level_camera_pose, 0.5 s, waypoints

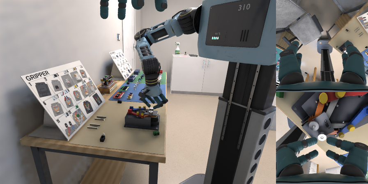R 83 337 724, 14 98 15, -74 0 68, 18, tips 19 -17 109, 19 17 109, -19 17 109, -19 -17 109. L -17 -46 294, 0 100 0, -50 0 87, 112, tips 19 66 131, 19 -66 131, -19 -66 131, -19 66 131. Base. Camera 401, 0 33 94, 100 0 0
R521584431514598515426500568018t500500500i500500500m500500500r500500500 L496488323500600500450500587112t500500500i500500500m500500500r500500500 B500500500

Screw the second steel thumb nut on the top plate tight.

R515584432491598518411500454018t500499500m500499500 L496488324500600500450500587112
